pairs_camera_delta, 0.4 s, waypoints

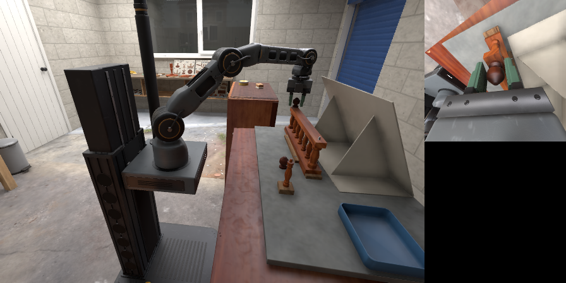R 379 -175 881, 1 89 45, 93 16 -34, 36. Base. Camera 398, 0 -90 -44

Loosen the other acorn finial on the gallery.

position x=+0 y=+0 z=+0 rotation rx=+0.0 ry=-0.1 rz=+0.0 grip=-36 | base forward=+0 left=+0 turn_left=+0.0
